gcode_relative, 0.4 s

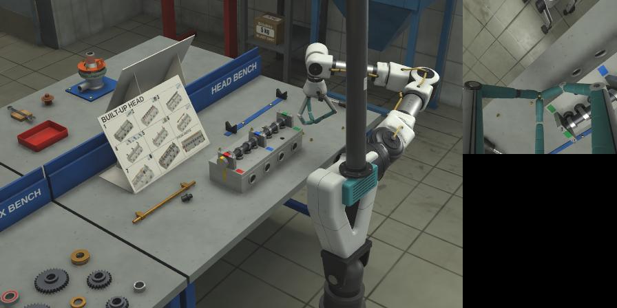R 480 -457 137, 0 -1 -100, 92 39 0, 6, tips 0 -9 167, 8 4 167, -8 4 167. Base. Camera -752 1267 1388, 58 -60 -54, -73 -69 -2

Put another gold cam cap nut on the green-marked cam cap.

G91 G1 X0.8 Y-7.1 Z-3.9 A0.3 B0.1 C0.0 S0.0
M100 (base) -2.2 -2.7 0.0
